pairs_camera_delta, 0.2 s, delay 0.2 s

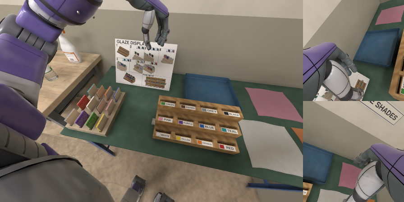R 456 -133 108, 0 61 79, 47 -70 54, 96, tips 15 -12 123, 21 106 124, 4 106 125, -13 107 122. L 13 -198 348, 0 61 79, -81 47 -36, 38, tips 15 -21 124, 21 -73 126, 4 -74 125, -12 -74 122. Base. Head 28 52. Camera 545, 0 -62 -79

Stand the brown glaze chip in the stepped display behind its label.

R: position x=+0 y=+0 z=+0 | L: position x=-50 y=+54 z=+28 rotation rx=-0.2 ry=+6.9 rz=+9.1 grip=-4 thumb thumb_x=+0 thumb_y=-1 thumb_z=+0 index index_x=+0 index_y=+2 index_z=+0 middle middle_x=+0 middle_y=+2 middle_z=+0 ring ring_x=+0 ring_y=+2 ring_z=+0 | base forward=+0 left=+0 turn_left=+0.0 | head pan=-0.1 tilt=+0.0
